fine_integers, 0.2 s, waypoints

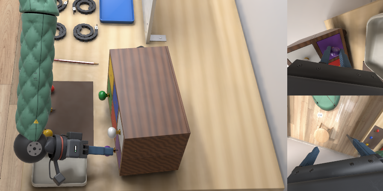R 541 48 400, 0 0 -100, 0 100 0, 110. L 982 461 72, 45 84 -31, -57 0 -82, 28. Camera 1497 42 1222, -42 43 -80, 61 79 10
54116,4813,39966,18,-31397,45,11000,98248,46079,7152,-16493,9229,254,2805

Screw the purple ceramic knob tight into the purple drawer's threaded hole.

54125,4740,39963,2,-31407,21,11000,98312,46096,7219,-18124,5597,-2636,4319
